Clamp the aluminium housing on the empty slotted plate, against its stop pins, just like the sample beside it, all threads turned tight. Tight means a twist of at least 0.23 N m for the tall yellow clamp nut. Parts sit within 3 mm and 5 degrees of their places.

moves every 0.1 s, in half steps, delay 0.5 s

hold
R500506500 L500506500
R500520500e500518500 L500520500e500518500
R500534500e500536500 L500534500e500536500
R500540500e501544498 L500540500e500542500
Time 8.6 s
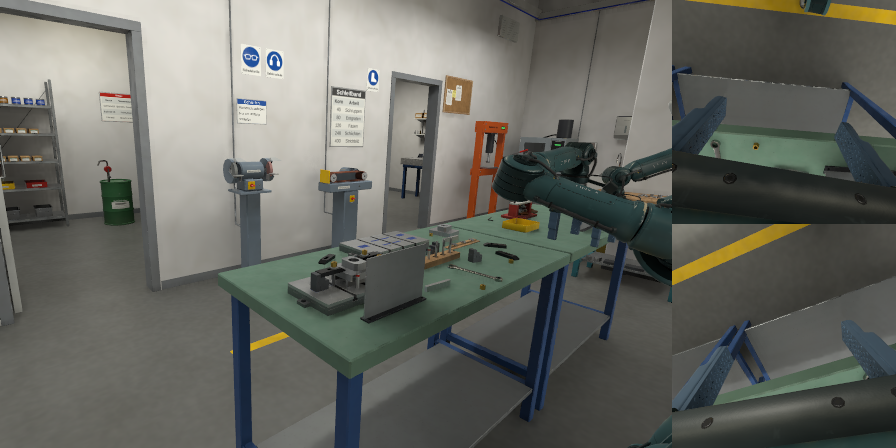C513 R726579559500600501418500443110e794495541 L664562509500600500417500444110e606518463

R499530502e501536498 L500532500e500534500
R500516500e501520498 L500518500
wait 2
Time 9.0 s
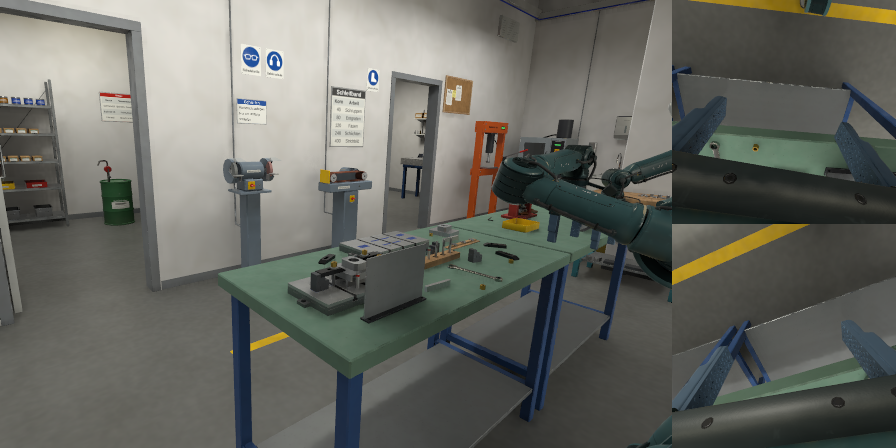C513 R726582559500600501418500443110e793497541 L664566509500600500417500444110e606520463

hold
hold
R500502500 L500500500
B504498499
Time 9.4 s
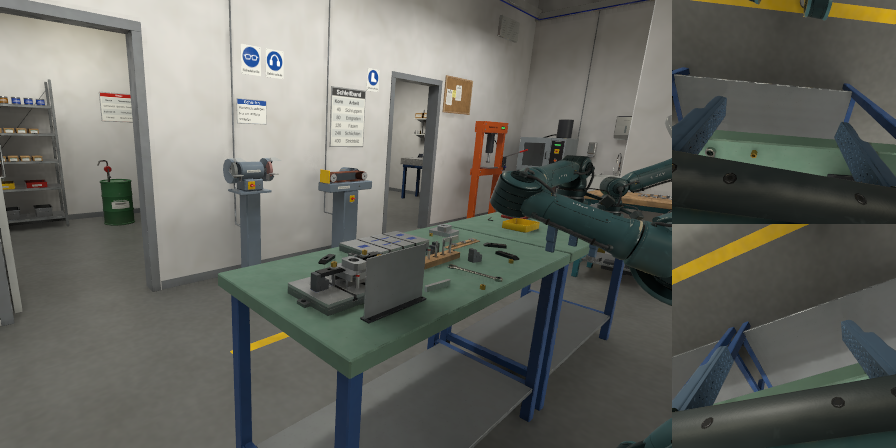C513 R726587559500600501418500443110e794504541 L664571509500600499417500444110e606527463

B511495496
B521491492
B531487488
B540482485
B548479482
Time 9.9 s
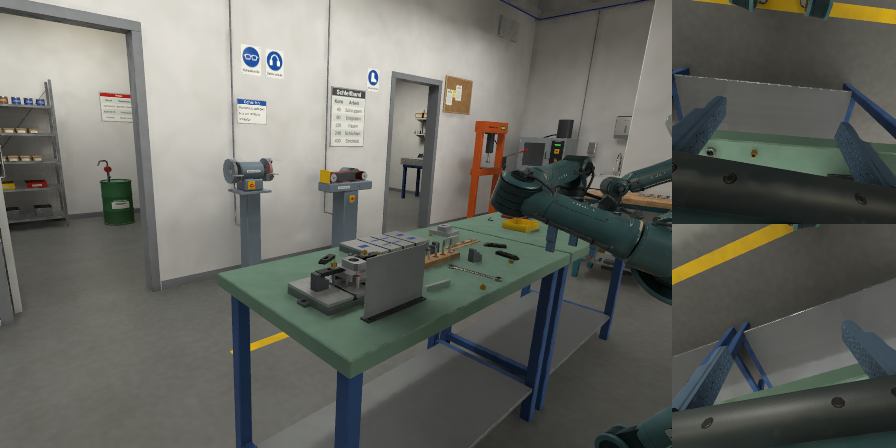C513 R726587559500600501418500443110e794504541 L664571509500600500417500444110e606527463

B554476480
B558474478
B561472477
B562472476
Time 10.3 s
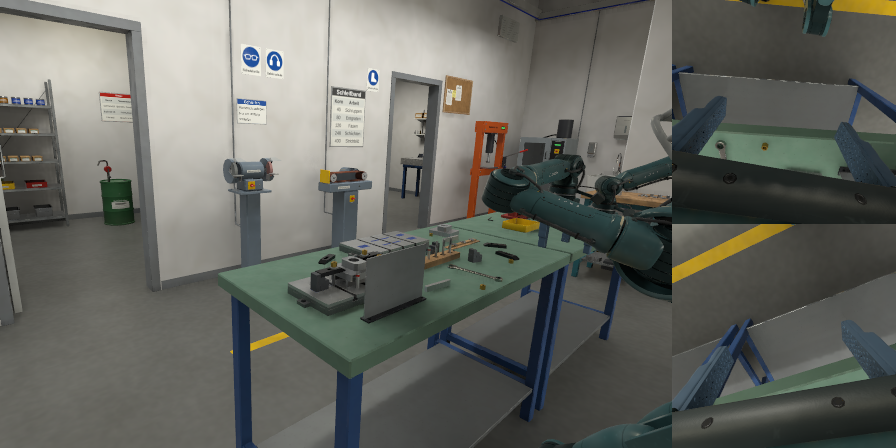C513 R727587570500600501416500446110e794504548 L664571521500600500416500446110e605527473

B562472476
B561473477
B557474478
B553476480
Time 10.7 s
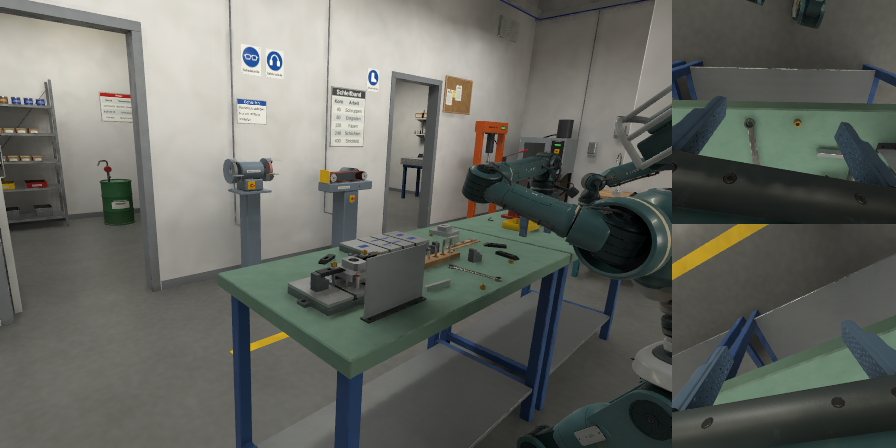C513 R731587595500600501413500451110e796504568 L664571550500600500413500451110e603527504

B547479482
B540482485
B531486488
B522490491
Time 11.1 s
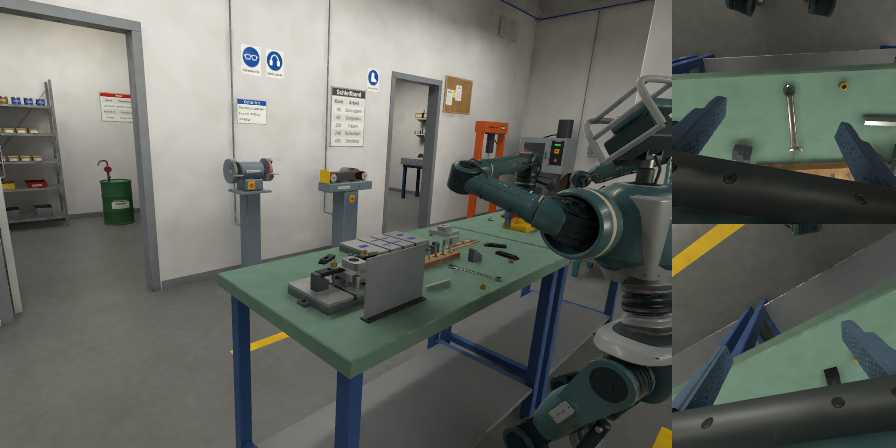C513 R736587622500600501410500457110e800504591 L667571583500600499410500457110e603527541

B512495495
hold
hold
hold
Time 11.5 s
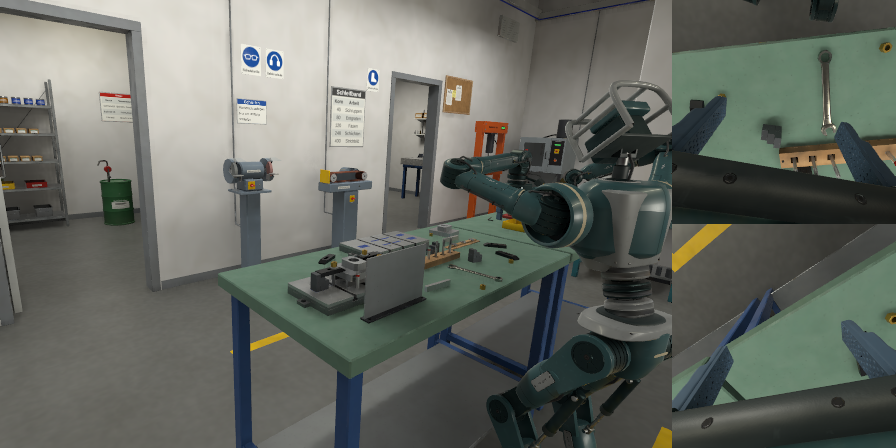C513 R742587642500600501408500462110e804504609 L671571606500600499408500462110e605527570

hold
hold
hold
R503498499
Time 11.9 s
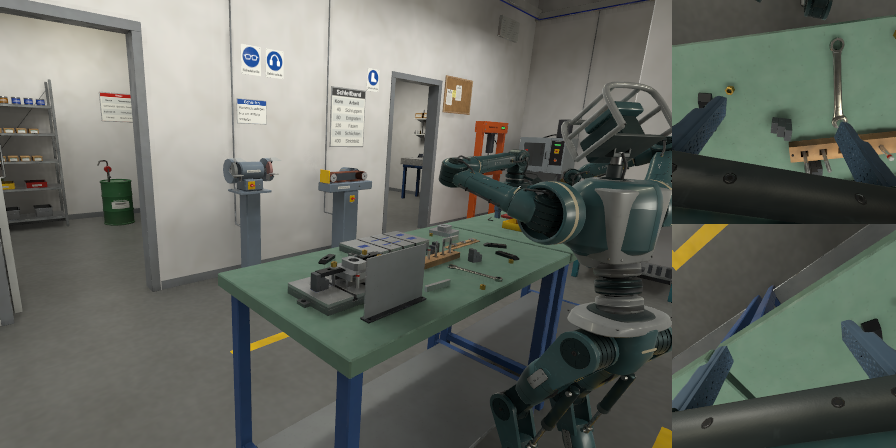C513 R744587647500600501407500463110e806504614 L672571612500600499407500463110e606527578

R506496502500502500500
R511496505501504498500
R517494507503506499500
R522490507503508499500e514494483
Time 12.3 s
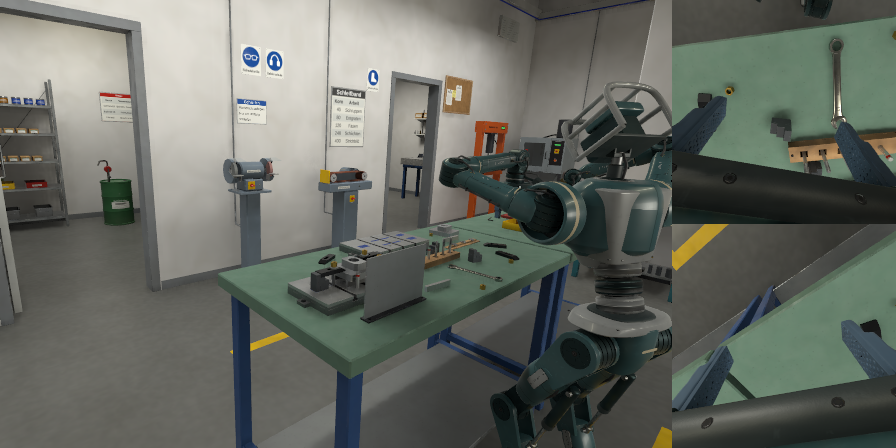C513 R744587646500600501407500463110e806504614 L672571611500600499407500463110e605527578

R528488509504510498500e514492478
R531486511504510498500e517494478
R535484509504512498500e522498474
R539484509504514501500e524498470
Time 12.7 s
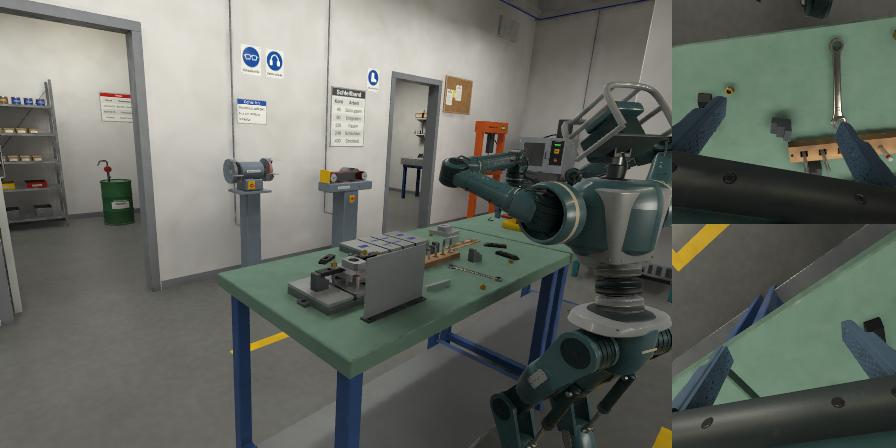C513 R745586647500600501406501465110e806504613 L672571611500600499407500463110e605527578

R543484507504514501500e528502468
R544482505504516501500e529504467
R547484505504518501500e530506465
R548484503504518501500e529508464
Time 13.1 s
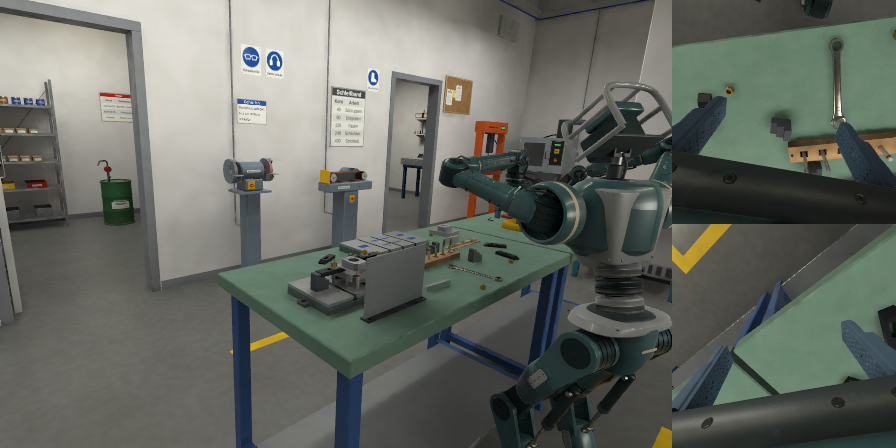C513 R751583649501600504404502471110e810503609 L672571611500600499407500463110e605527578

R549486499502518501500e531512463
R548488496501518503500
R547492495501518506500
R543496493501518506500
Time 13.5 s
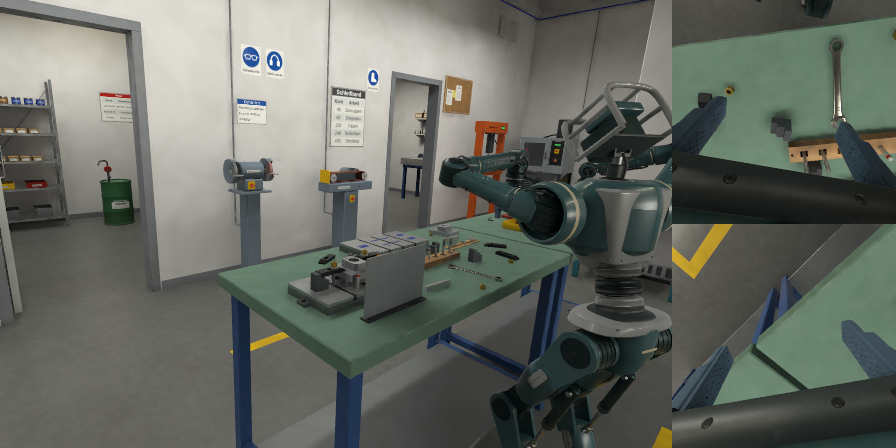C513 R761580650501600507402502483110e816504602 L672571611500600499407500463110e605527578

R541498489499518504500e530528465
R537500488498516506500e531534468
R530504487497514508500e531540470
R526508486496514509500e528542475
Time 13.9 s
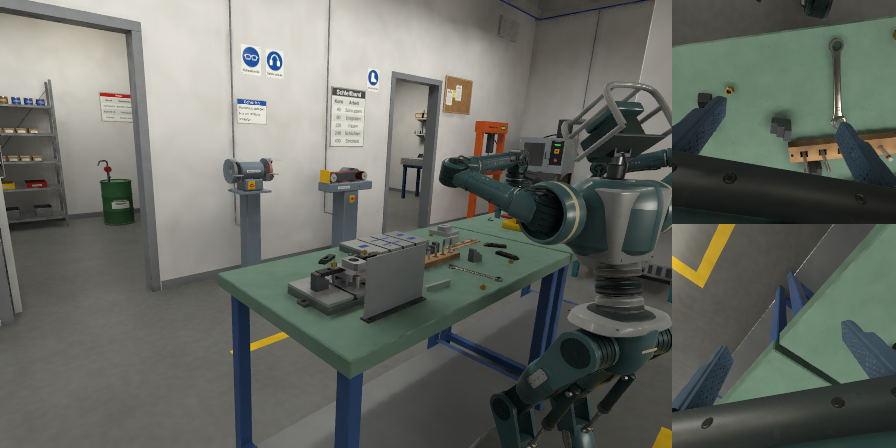C513 R771577649500600508400500496110e823507594 L672571611500600499407500463110e605527578

R520510484496512509500e526546479
R514512485495510511500e524548482
R507514486495506511500e521554490
R502516489493504510500e518556498
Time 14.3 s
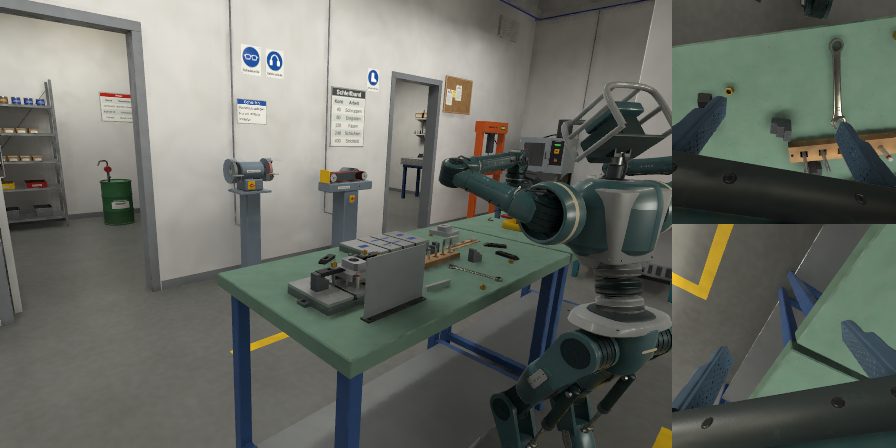C513 R779577647496600509400496507110e829513586 L672571611500600499407500463110e605527578

R495516489495504508500e513550502
R492516490495502508500e509546504
R487514491495498508500e508548510
R484512492494496506500e506550516
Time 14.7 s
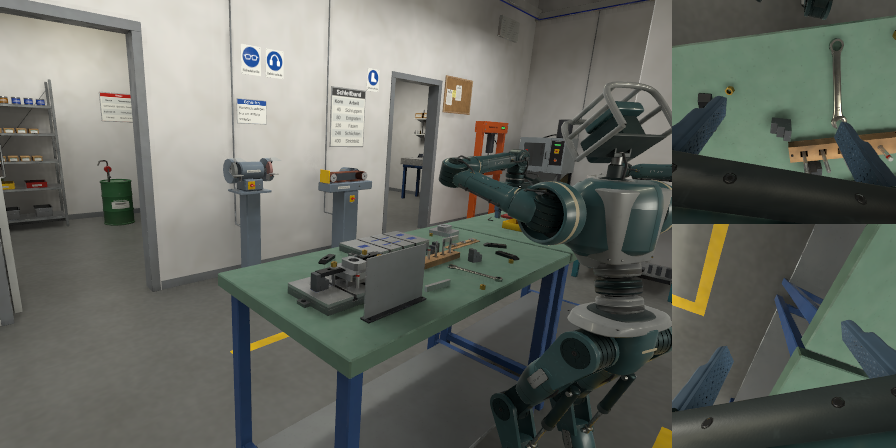C513 R783579644489599507402488516110e835523581 L672571611500600500407500463110e605527578

R480510494495496504500e501542520
R477508495495494504500e499538523
R476506496496492502500e498534525
R478502497497492501500e495524526
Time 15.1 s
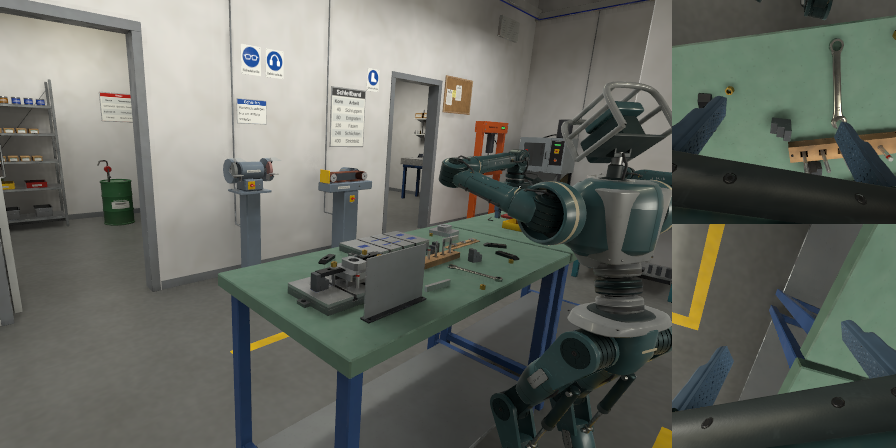C513 R782583641481598503404481519110e838534581 L672571611500600499407500463110e605527578

R478502497498492499500e494520527
R478498500498490499500e493516529
R480496501499490497500e490514529 Le500498500
R483494501501492496500e490508527
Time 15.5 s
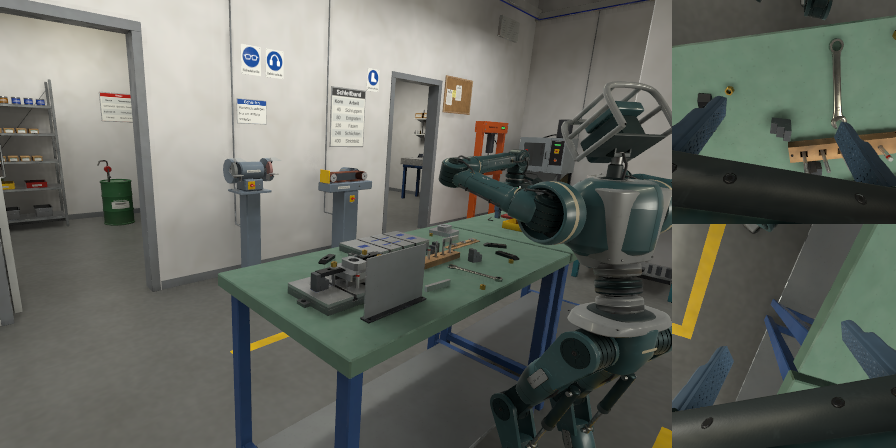C513 R778585640478597498404478516110e839543585 L672571611500600500407500463110e605527578

R486492500502492494500e491502525
R487492501503492492500e491498525
R489492502503492492500e490496522
R492490502503494492500
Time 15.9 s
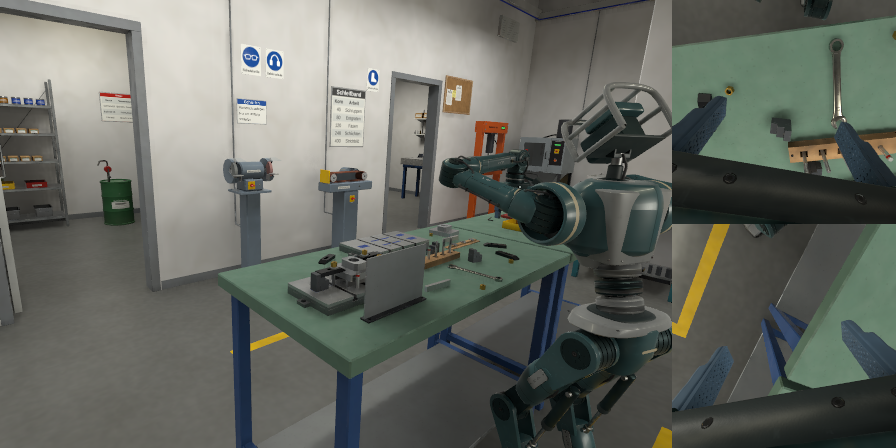C513 R773585640479598495403479510110e837547590 L672571611500600499407500463110e605527578

R496490502501494491500
R496490502504494491500
R498490503504496491500e492490516
R498490503503496492500e491492513
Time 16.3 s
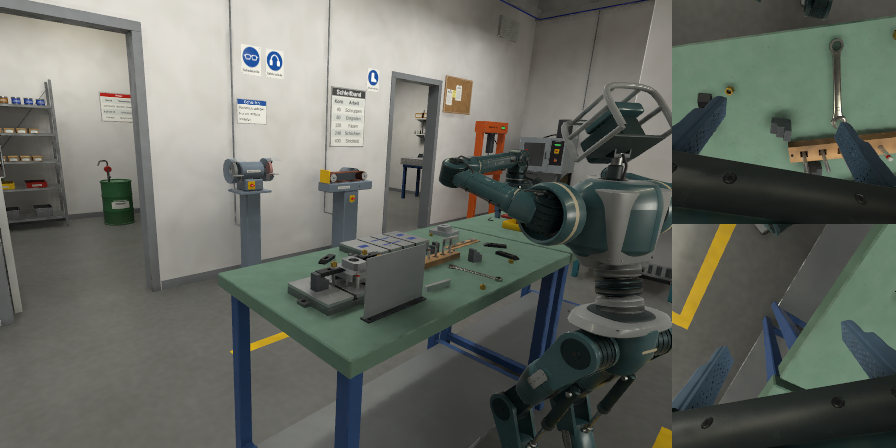C513 R770583640484599495401484504110e835548596 L672571611500600499407500463110e605527578

R501490503503498492500e491494513
R502492504503498492500e496486507 Le501502498
R502490504503498492500e495482504
R503490502e496486502
